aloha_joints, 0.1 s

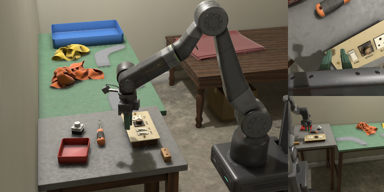R joints 9 32 89 -3 60 17, 513 -149 90, -1 -4 -100, -42 -91 4, 22. Torso joints 385. Base. Camera 758 1290 960, -19 -87 -45, -98 22 -1
[0.163, 0.555, 1.548, -0.044, 1.040, 0.294, 0.20, 0.385, 0.000, 0.000, 0.000]

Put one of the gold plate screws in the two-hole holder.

[0.158, 0.513, 1.612, -0.033, 1.024, 0.722, 0.20, 0.385, 0.000, 0.000, 0.000]
